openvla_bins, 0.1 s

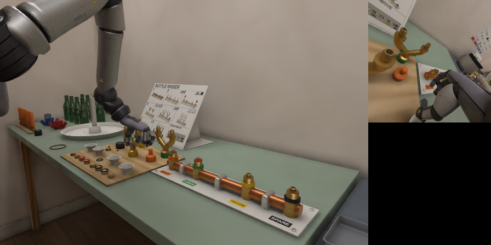R -145 82 818, 0 97 24, 100 0 -1, 20, tips 14 17 91, 14 63 92, 6 37 62, -8 34 55. Base. Camera 318, -1 -98 -20

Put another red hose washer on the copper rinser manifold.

117 129 139 127 141 130 64 128 128 128 128 128 128 128 128 128 128 128 128 128 128 128
